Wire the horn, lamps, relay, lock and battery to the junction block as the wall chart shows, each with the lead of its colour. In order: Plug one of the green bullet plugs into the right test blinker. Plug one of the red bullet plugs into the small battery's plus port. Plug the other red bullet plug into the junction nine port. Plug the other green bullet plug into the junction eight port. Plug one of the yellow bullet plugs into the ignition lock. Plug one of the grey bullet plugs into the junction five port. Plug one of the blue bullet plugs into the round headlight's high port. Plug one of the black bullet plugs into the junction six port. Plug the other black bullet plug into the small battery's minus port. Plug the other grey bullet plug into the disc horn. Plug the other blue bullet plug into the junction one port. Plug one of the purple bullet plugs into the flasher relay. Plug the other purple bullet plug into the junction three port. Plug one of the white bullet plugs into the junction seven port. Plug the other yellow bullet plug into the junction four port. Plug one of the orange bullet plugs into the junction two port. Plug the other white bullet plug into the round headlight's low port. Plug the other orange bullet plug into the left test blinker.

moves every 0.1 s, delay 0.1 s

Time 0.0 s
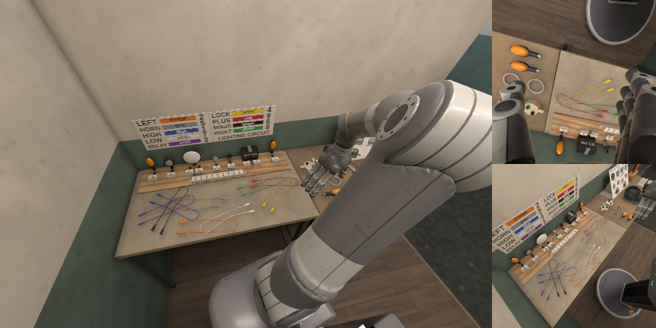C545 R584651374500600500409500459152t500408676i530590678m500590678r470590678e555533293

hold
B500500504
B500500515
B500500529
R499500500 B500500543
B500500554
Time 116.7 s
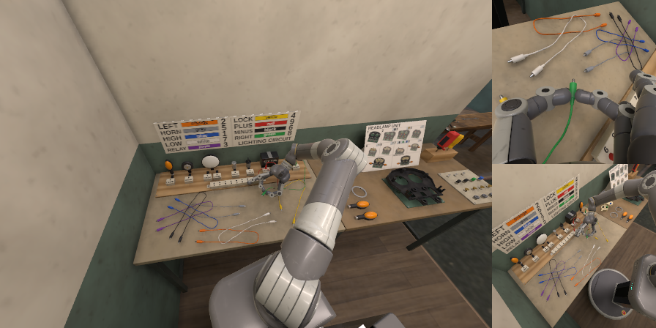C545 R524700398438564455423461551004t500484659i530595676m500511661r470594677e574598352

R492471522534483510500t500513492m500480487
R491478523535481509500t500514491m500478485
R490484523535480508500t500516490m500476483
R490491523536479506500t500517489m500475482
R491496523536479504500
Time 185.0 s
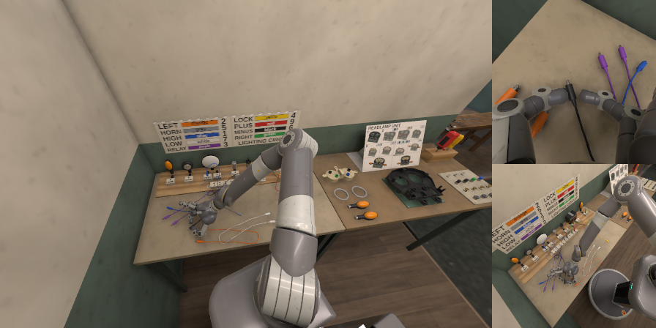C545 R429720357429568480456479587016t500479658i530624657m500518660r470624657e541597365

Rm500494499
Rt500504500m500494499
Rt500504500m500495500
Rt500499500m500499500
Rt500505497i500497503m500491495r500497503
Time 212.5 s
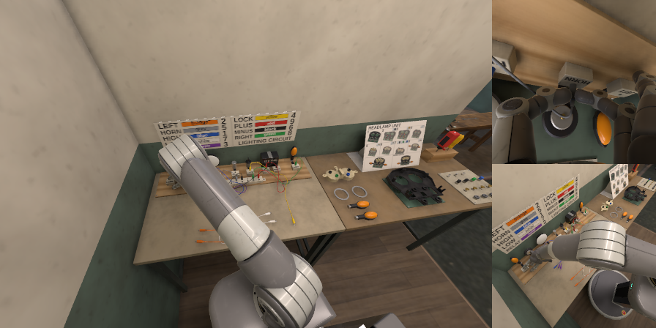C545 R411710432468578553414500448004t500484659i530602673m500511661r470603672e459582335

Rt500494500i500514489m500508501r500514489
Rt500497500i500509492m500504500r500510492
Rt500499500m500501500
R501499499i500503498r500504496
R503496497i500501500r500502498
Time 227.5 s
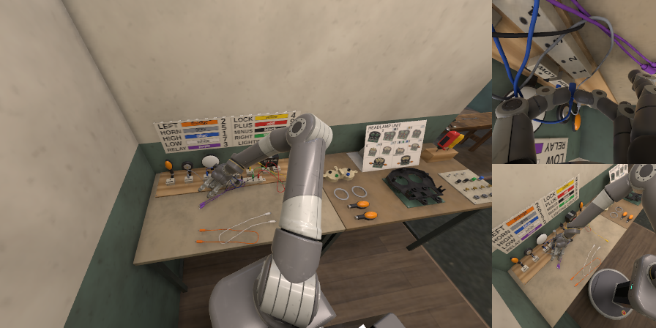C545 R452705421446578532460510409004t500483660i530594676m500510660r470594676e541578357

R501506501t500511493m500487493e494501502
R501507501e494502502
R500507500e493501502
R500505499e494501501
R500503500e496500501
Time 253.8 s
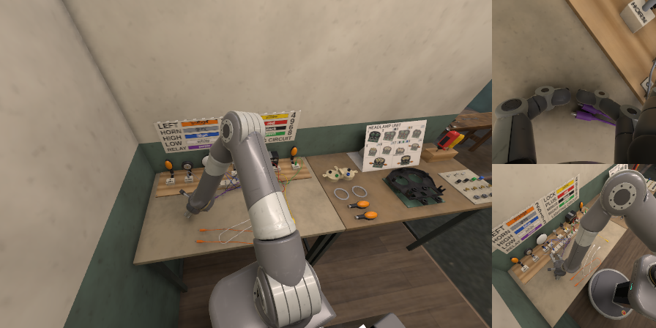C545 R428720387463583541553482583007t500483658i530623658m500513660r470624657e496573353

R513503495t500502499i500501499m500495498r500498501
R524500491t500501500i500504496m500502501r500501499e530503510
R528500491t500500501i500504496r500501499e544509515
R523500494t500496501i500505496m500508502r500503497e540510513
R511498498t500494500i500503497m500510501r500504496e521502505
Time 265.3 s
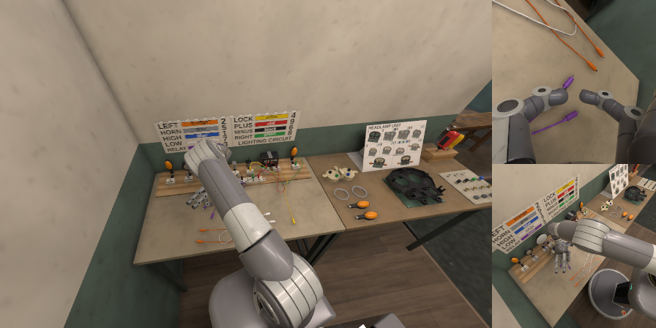C545 R456708380483569430423446466016t500479658i530624657m500518660r470625657e468597350

R501504504483522480500
R501505503483520480500
R501506501484517481500
R500507499488513485500
R500508497492508491500
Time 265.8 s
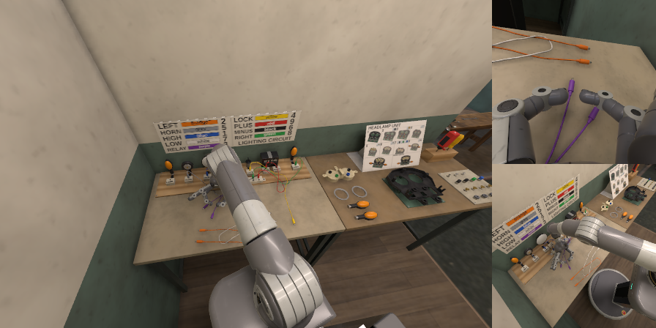C545 R456711381478553418403477511016t500479658i530624657m500518660r470625657e480611360

R500506497496504496500
hold
hold
R497504494499500500500
R495509489
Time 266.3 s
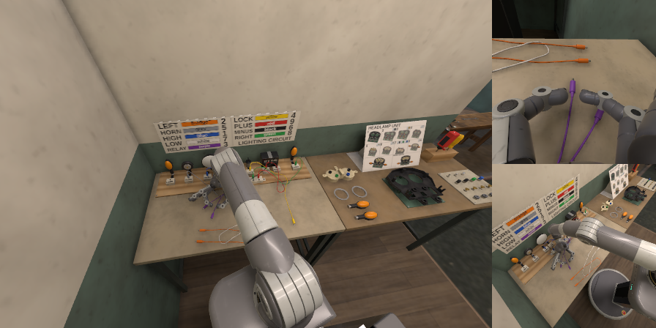C545 R456713380476550417403484518016t500479658i530624657m500518660r470625657e483615362

R495513487
R496514488
R498512492
R499508497
R500506499
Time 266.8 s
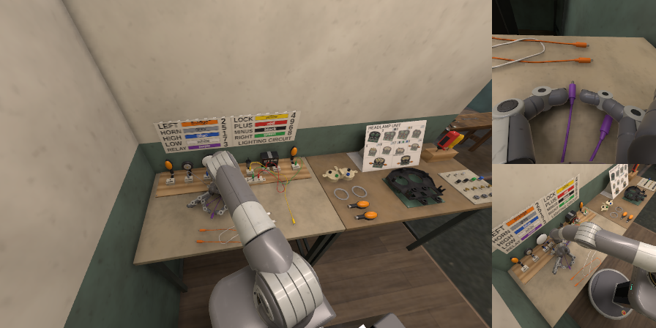C545 R454719374476549416403484518016t500479658i530624657m500518660r470625657e479617361

R500505499t500504500m500495499
R500503500t500505500
R499503500500501501500m500495500
Rt500504500m500495500
Rt500504500m500495500
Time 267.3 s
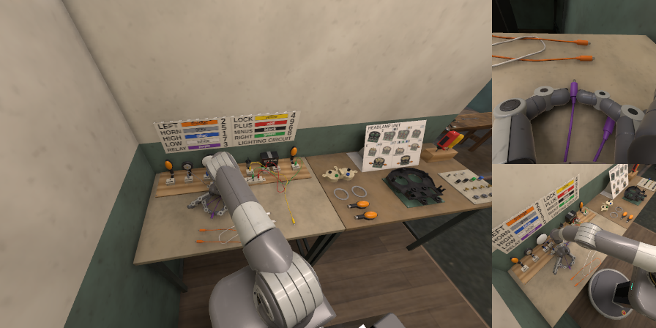C545 R454720374476550416403485518008t500482658i530624657m500513660r470625657e478618361

Rt500504500m500495500
Rt500500499m500499500
Rt500505496i500497503m500491494r500497503
Rt500511493i500493506m500482488r500493506
Rt500516491i500493506m500476483
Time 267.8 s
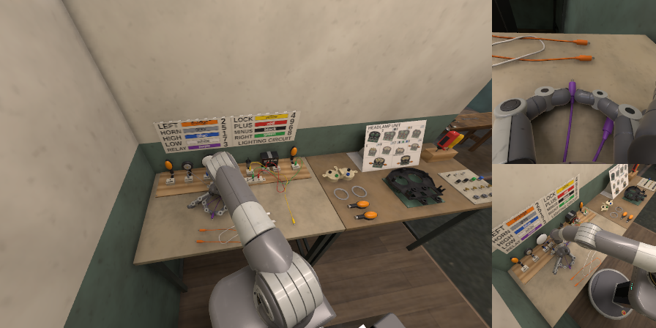C545 R454720374476550417403485518005t500483658i530623658m500511660r470624657e479618361

Ri500492506r500492506
R499500500t500517490i500492506m500476483r500492506
R499496499i500492506r500492506
R500490499i500492505r500492506
R500484500i500492505r500492505
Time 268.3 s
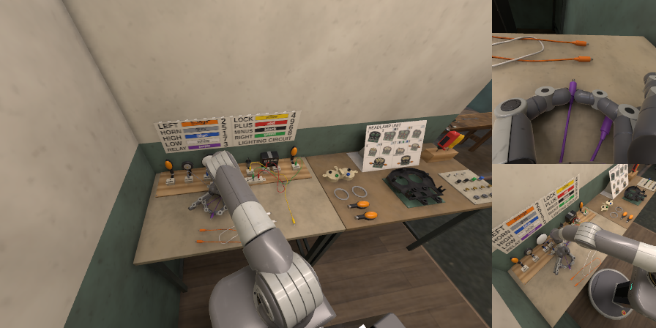C545 R454719374475549417403483519004t500483659i530611668m500511660r470615664e479617360

R500481500t500514491i500492505m500480487r500492505
R500481500t500511494i500492505m500485491r500492505
R500485500t500509495i500492505m500488493r500492505
R501490500i500495503r500492505
R501495500i500498501r500491504
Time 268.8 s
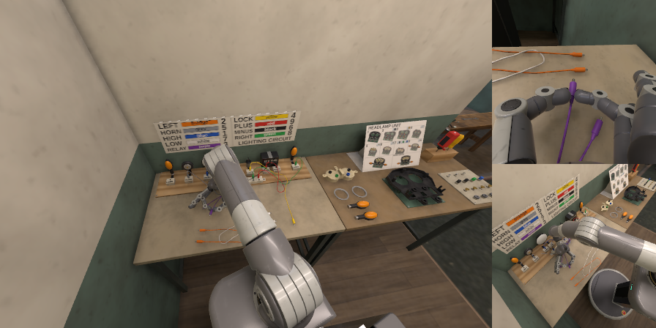C545 R454710374476549417403483519004t500483659i530600675m500511660r470604672e478609359

Ri500500499r500492504
hold
Ri500499500
R500499500i500496501
R501493503503500500500
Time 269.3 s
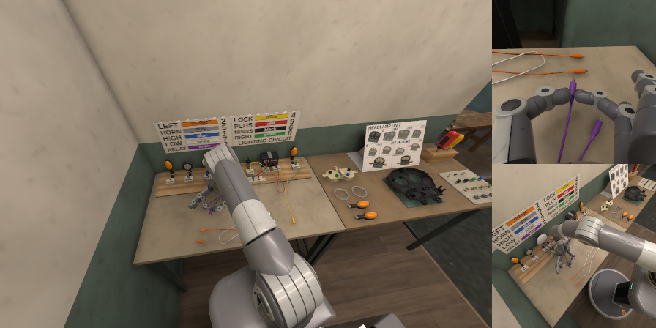C545 R454709374476549416403483518004t500483659i530598675m500511660r470595676e479608359

R503485508507499501500
R507475518514499501500t500509494m500487492
R511468528520499501500t500509495m500488493e487458480
R514466534524497501500t500510494i500501500m500486492
R516470538526497501500t500512493m500483490
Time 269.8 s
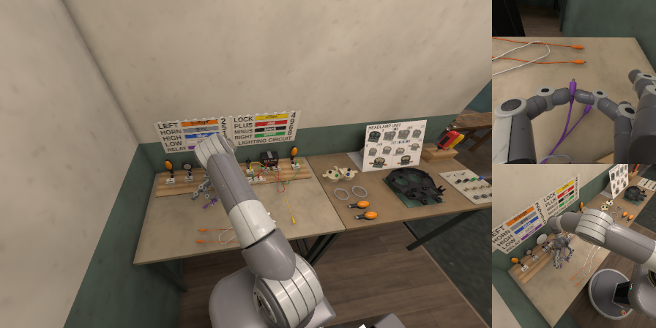C545 R458697384476568431403478512004t500483659i530594676m500511661r470594676e475594354

R517474542528497500500t500513492m500481488
R518480544530496499500t500515491m500478486
R518487546532495499500t500516489m500476483
R519494547534494498500t500517489m500475483
R520502548534494497500m500475482
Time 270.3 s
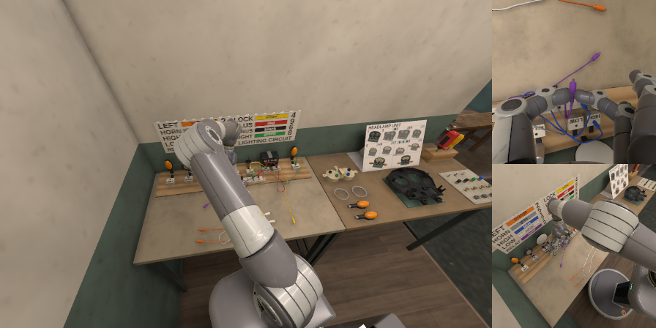C545 R468687410479595476403476491004t500484659i530595676m500511661r470594676e469576341

R519507547534495496500
R519513545533495495500
R518517542531496495500e484511493
R515521537527497495500e487515499
R513524530523497495500e491518504
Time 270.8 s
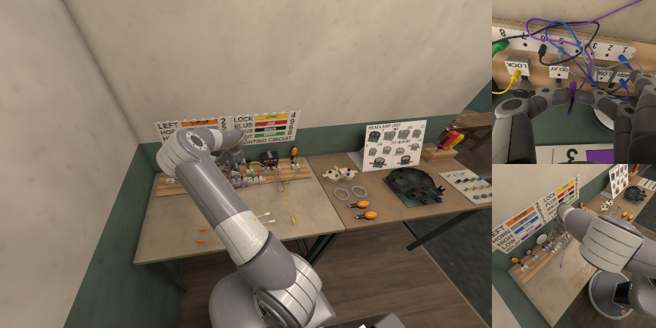C545 R478692436485594532404494472004t500484659i530595676m500511661r470594676e461577334

R509523519516498496500
R505519508509499498500
R501511502505500499500
Ri500499500m500475483
Rt500513492i500497501m500479487r500498501
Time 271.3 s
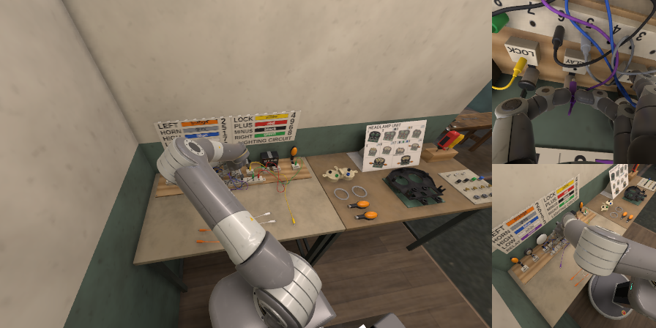C545 R482701443488586550405505470004t500484659i530595676m500511661r470594676e458584335

Rt500510494i500496502m500485491r500496502
Rt500509495i500498501m500486492r500498501
Ri500500501
Ri500501499r500502499
R499501500
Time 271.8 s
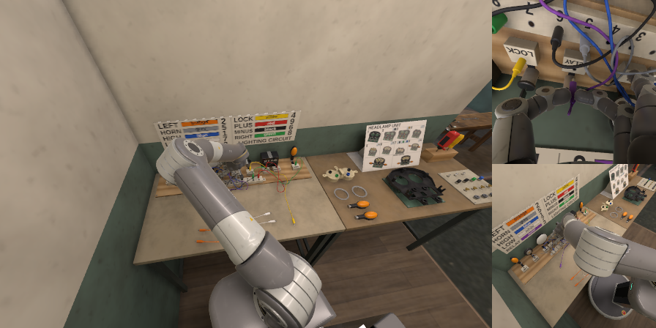C545 R481701443489586550405505470004t500483659i530593677m500511661r470592678e457584335

hold
hold
hold
R502503500500498502500
R503505499501496504500i500502500r500501499
R503505500t500510494m500485491
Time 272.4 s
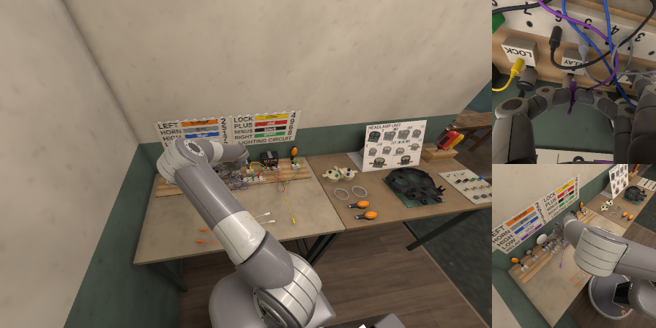C545 R481702443487586550405504469004t500484659i530593676m500511661r470594677e458584336

R501505500t500509494m500486492
R499507499
R500508500i500499500
R501507500
R500505500
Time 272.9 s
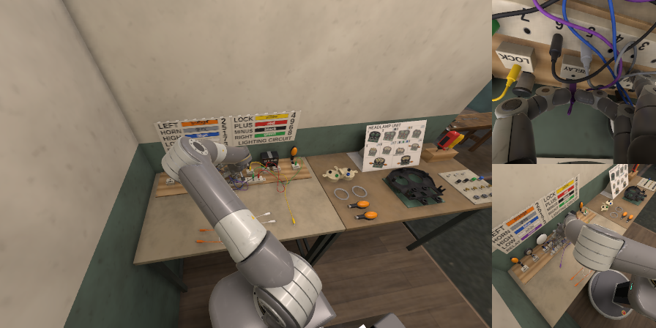C545 R482705443484585550406502467004t500484659i530595676m500511661r470594676e459586338

R500503500
R500502500
R500503500t500510494m500485491
R500503500t500512493m500482489
R500504500t500513492m500480487
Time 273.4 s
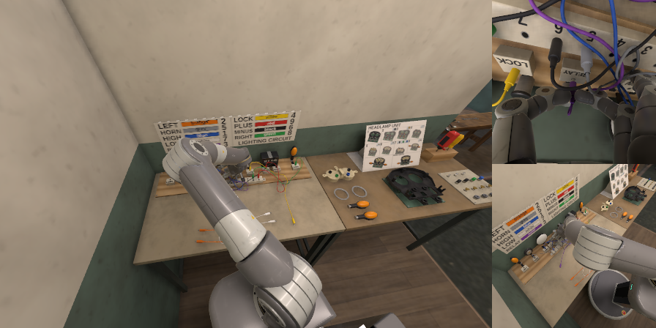C545 R482707443484585551406502467004t500484659i530594676m500511661r470594676e459587339

R500505500t500515491m500478486
R500507500t500516490m500476484
R500508500t500518489m500474482
R500509500500500500500
R500510500
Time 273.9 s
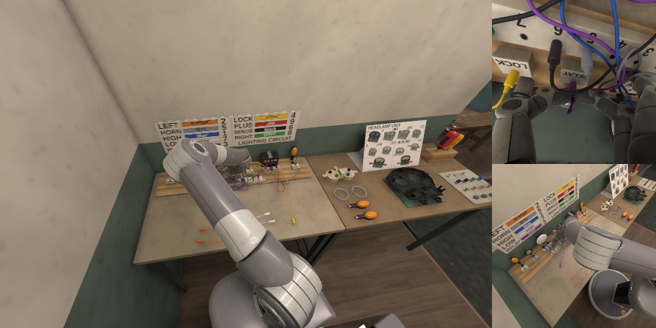C545 R482708444484584551406502467004t500484659i530595676m500511661r470594676e459587340

R500511500
hold
R500508499
R500506499
R500503499
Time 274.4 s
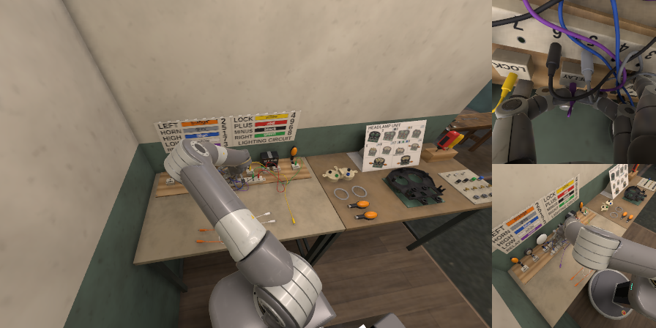C545 R482709444483584551406501467004t500484659i530595676m500511661r470594676e459588340

R500500499
R500499499
hold
hold
R500500499500499500500t500516489i500502499m500476483r500503499
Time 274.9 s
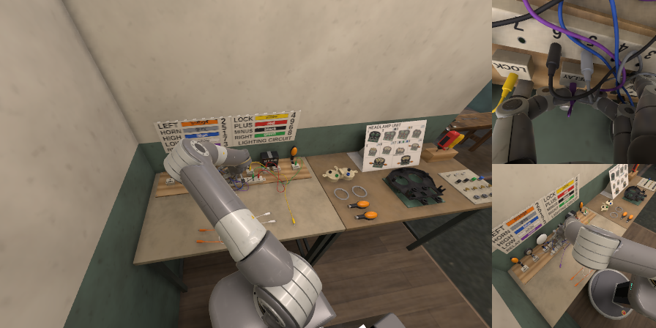C545 R482709443484585551406501467004t500484660i530595676m500511661r470594676e459588339

Rt500508494i500510495m500488491r500513493
Rt500499497i500522487m500502497r500525485
Rt500495498i500526484m500508499r500521487
Rt500494499i500525483m500508499r500515490
Rt500495500i500524483m500508500r500510492
